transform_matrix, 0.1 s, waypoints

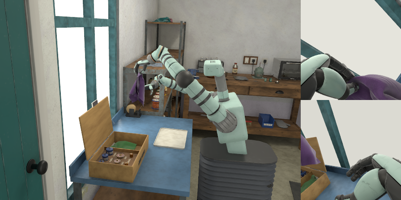R 613 -228 259, -15 85 -50, 98 18 1, 39, tips 13 13 104, 18 65 105, 4 65 105. L 630 -1 445, 28 3 -96, -95 16 -27, 0, tips 12 -37 102, 16 -48 104, 4 -46 104. Base. Camera 290 1589 758, 16 -95 -28, -98 -17 3
right matrix: -0.097 0.984 -0.152 0.613 0.487 0.180 0.854 -0.228 0.868 0.009 -0.497 0.259; gripper: 0.039; thumb: 0.013 0.013 0.104; index: 0.018 0.065 0.105; middle: 0.004 0.065 0.105
left matrix: -0.148 -0.949 0.277 0.630 -0.986 0.163 0.032 -0.001 -0.075 -0.269 -0.960 0.445; gripper: 0.000; thumb: 0.012 -0.037 0.102; index: 0.016 -0.048 0.104; middle: 0.004 -0.046 0.104
base: 0.000 0.000 0.000

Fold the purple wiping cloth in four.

right matrix: -0.090 0.984 -0.156 0.610 0.489 0.181 0.854 -0.228 0.868 0.001 -0.497 0.286; middle: 0.003 0.065 0.105
left matrix: -0.146 -0.950 0.276 0.627 -0.986 0.161 0.033 0.000 -0.076 -0.267 -0.961 0.472; thumb: 0.015 -0.055 0.093; index: 0.016 -0.034 0.098; middle: 0.004 -0.043 0.102
base: 0.000 -0.001 -0.001
